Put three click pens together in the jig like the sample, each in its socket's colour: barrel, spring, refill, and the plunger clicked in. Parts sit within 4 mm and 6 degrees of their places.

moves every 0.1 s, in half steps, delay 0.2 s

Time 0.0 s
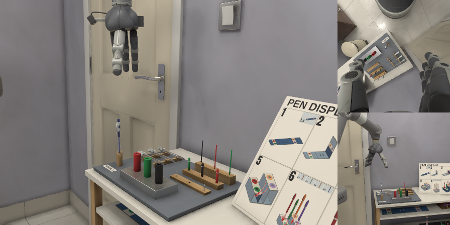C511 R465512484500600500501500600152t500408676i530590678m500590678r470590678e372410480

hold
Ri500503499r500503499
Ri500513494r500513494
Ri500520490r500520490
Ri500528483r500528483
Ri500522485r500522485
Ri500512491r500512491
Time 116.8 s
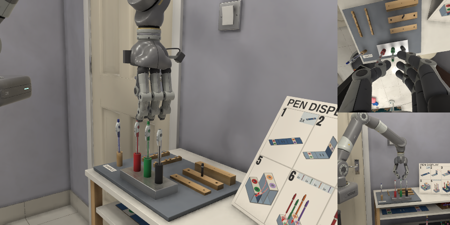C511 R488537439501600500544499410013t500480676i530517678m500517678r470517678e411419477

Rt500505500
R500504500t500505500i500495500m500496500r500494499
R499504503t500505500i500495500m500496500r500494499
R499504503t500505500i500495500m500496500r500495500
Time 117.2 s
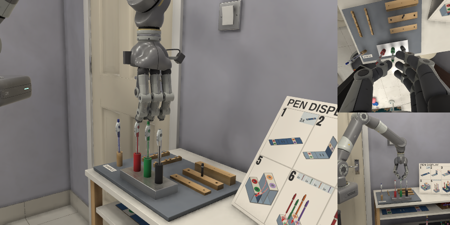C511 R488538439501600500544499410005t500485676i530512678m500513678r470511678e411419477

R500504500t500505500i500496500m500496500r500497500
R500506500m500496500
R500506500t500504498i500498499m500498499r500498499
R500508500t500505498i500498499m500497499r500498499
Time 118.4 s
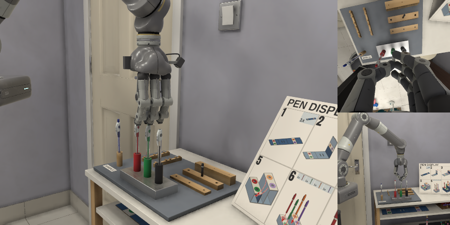C511 R488541439501600499544499410000t500492675i530504677m500510678r470504677e412420477

R501490497
R501482493
R501480493m500497499r500501500
R502484495m500497499
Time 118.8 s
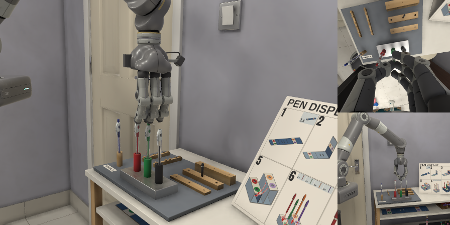C511 R488539438501600500544499410000t500493675i530504677m500510678r470504677e411419477

Rt500503499m500496499
R502498499t500504498r500500499
Rm500494498
Rt500505498i500499500r500499500
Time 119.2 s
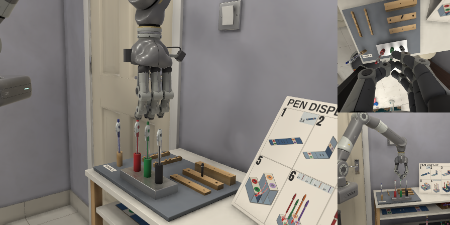C511 R489536438501600500544499410000t500492675i530504677m500512679r470504677e411419477

hold
Rt500501500i500501500m500496499r500501501
Rt500499500m500497499r500502501
hold
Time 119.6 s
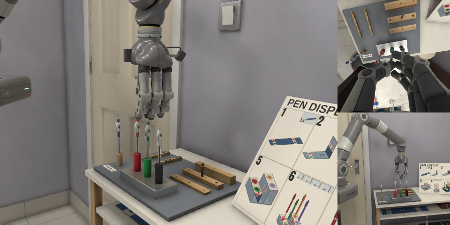C511 R489536438501600500544499410000t500492675i530504677m500512679r470504677e411419477

Rt500500499
Rt500502499
Rt500503499m500496498
hold
R503494501t500502500i500501501
R507484501500494500500t500497500i500506501m500501499r500505500
R515482504499482498500t500490500i500511500m500505499r500511500
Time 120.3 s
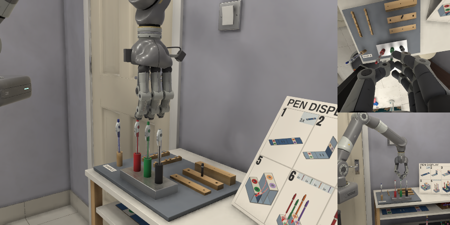C511 R489536438501600500544499410000t500491675i530505677m500511679r470505678e411419477

R528490509498466496500t500488500i500512500m500507499r500512500
R539500513498452496500m500506500
R544504516498444496500
R546504515498444495500
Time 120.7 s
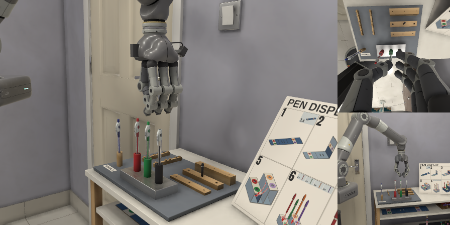C511 R494534440503600499564498423012t500482676i530517678m500517678r470516678e412420476

R546504515498444495500
R545508513498442495500
R543510514499442494500
R540514511499444494500
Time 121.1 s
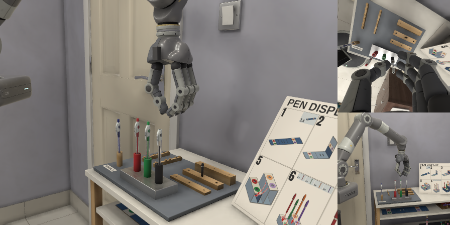C511 R505535443506600499591494458015t500479676i530518678m500518678r470518678e416423473

R537518510498444495500
R539532509498448495500
R544552511499458494500
R545572508500468496500
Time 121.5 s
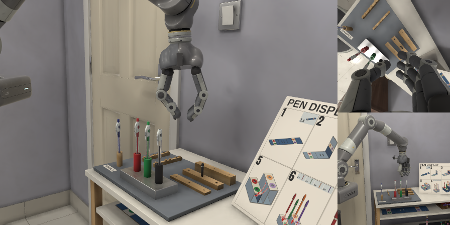C511 R514540445510600502600490499015t500479676i530518678m500518678r470518678e421429468

R537582505498472496500
R529582500498474496500
R526578499498474496500
R522568499498478496500
